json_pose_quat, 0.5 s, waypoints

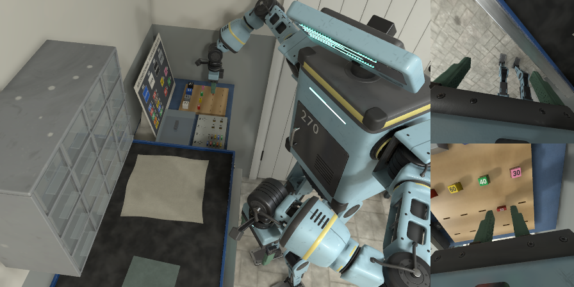R 132 -694 36, 0 0 -100, -50 -86 0, 31. L 415 208 251, 0 0 -100, 0 -100 0, 110. Base. Camera 727 544 1098, -31 -61 -73, -91 41 5
{"right": {"position": [0.132, -0.694, 0.036], "rotation": [0.002, -0.965, 0.261, 0.002], "gripper": 0.031}, "left": {"position": [0.415, 0.208, 0.251], "rotation": [0.000, 1.000, 0.001, 0.000], "gripper": 0.110}, "base": [0.000, 0.000, 0.000]}

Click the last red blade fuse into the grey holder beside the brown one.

{"right": {"position": [0.132, -0.693, 0.016], "rotation": [0.001, -0.965, 0.261, 0.002]}}
